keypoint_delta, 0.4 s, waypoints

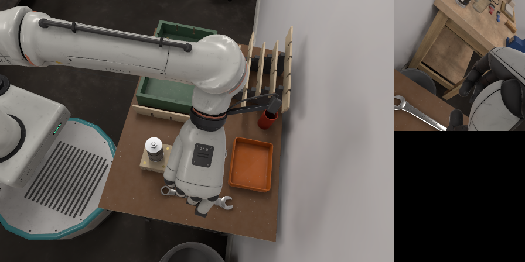R 52 597 121, -2 100 1, -16 1 -99, 14, tips 24 41 155, 25 92 157, 9 62 106, -14 57 94, -30 55 84. Camera 772, 6 92 39, 100 -7 0

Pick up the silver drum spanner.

R507646487504499498505499498t500499500i500499500m500500500r499500500l500500500
